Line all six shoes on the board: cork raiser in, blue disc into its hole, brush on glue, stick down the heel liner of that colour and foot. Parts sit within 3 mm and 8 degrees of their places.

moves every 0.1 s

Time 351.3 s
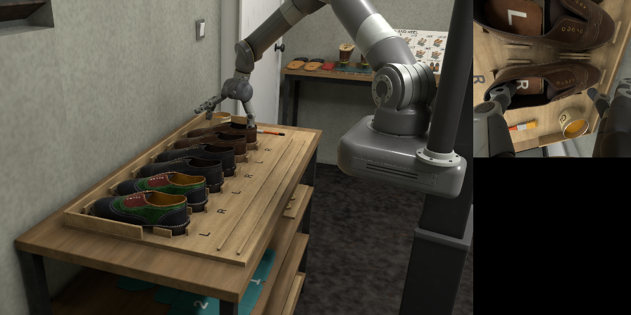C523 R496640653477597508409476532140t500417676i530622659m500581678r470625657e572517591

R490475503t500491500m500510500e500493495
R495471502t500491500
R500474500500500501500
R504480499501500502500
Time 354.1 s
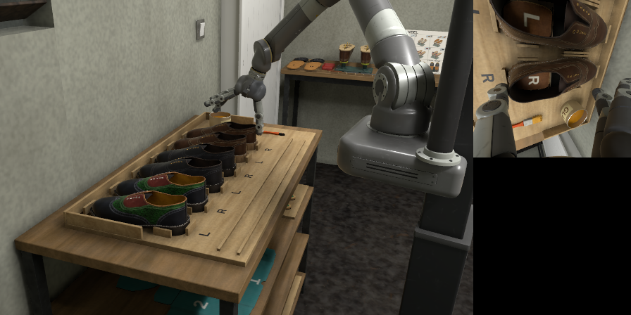C523 R505637650465593512412463531152t500406675i530622659m500591678r470625657e585510590

Rt500503502
Rt500504502
hold
hold
Rt500503501
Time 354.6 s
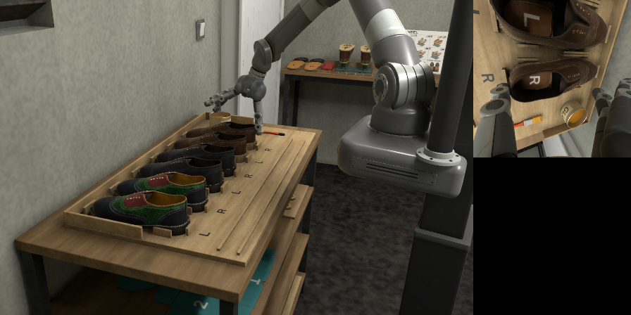C523 R505636650465593512412463531152t500408676i530622659m500591678r470625657e585510590

hold
R500497500t500502500
R503490500
R505481500
R503473499499500499500
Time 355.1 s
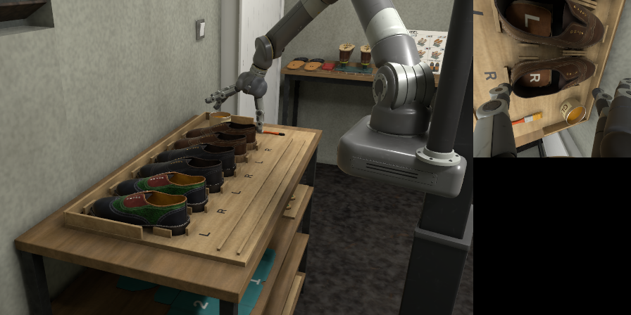C523 R505634650465593512412463531152t500409677i530622659m500591678r470625657e586507588

R497474500499500497500t500504499i500502498m500495500
R491485502498500494500
R486497503497500493500m500495500
R482505505498500494500t500503500i500503497m500496500
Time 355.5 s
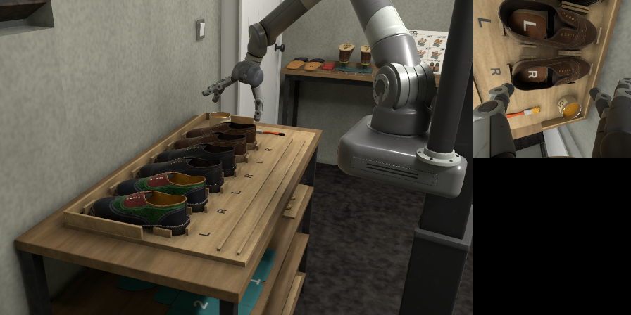C523 R503625651472595510410470532148t500414676i530621660m500585678r470625657e581506586

R480508505499500495500t500503500m500495500
R482512504499500496500t500502501i500503497m500497501r500499501
R486517503t500500499m500499500r500500501
R493523502t500501500m500497500
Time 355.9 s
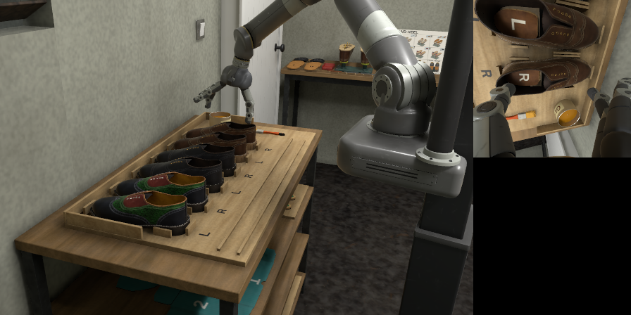C523 R495631653477597508408476532142t500416676i530621661m500581679r470625657e572513588

R499525500t500505502i500502499m500491502r500497503
R502520499t500501500i500504496m500500499r500500499
R503514498i500504496
R504511498r500503497
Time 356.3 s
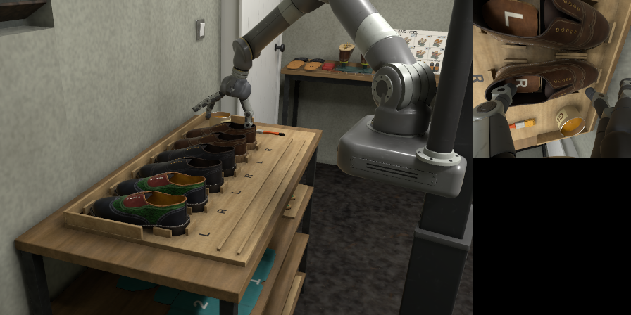C523 R495639653477597508408476532137t500418677i530623658m500578679r470621660e571517591

R504509499r500503497
Rm500501500r500503497
R502501499r500503497
R502500499r500503497
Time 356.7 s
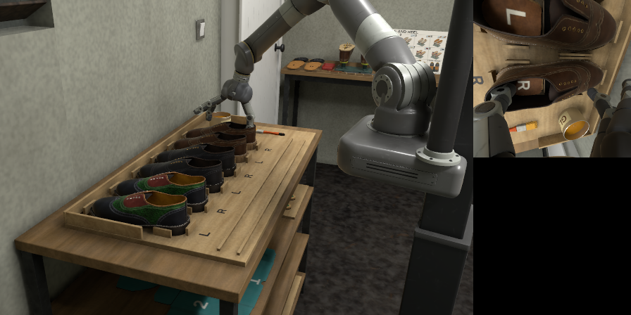C523 R497642652477597508409476532140t500418676i530624657m500581678r470619662e571517591

R502500499r500503497
hold
R501500499r500506495
R502500499r500507494
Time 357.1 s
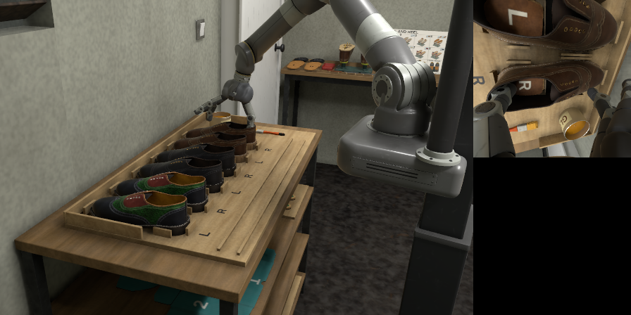C523 R497642652477597508408475532139t500418676i530625657m500581678r470620661e571517591

Rr500508493
Rr500503497
Rt500498499
hold
hold
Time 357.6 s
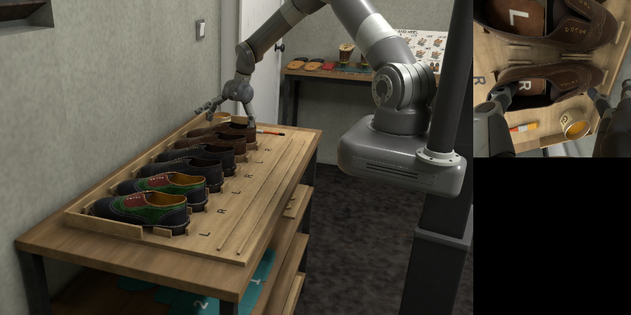C523 R497642652477597508408476532140t500418676i530625657m500581678r470624657e572517591

Rt500498499
hold
hold
R498499501
R497499501
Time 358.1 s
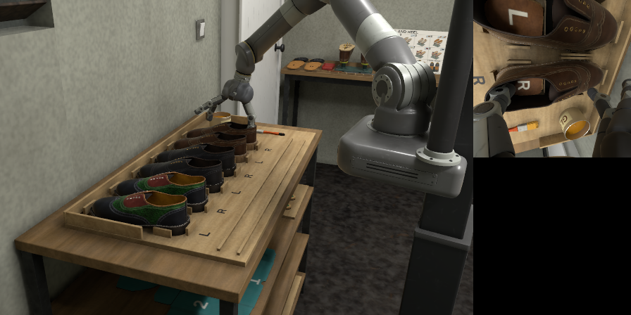C523 R497642652477597508409475532141t500416675i530625657m500581678r470624657e572517591

Rt500501500
R500500500
R501500500
R502500499
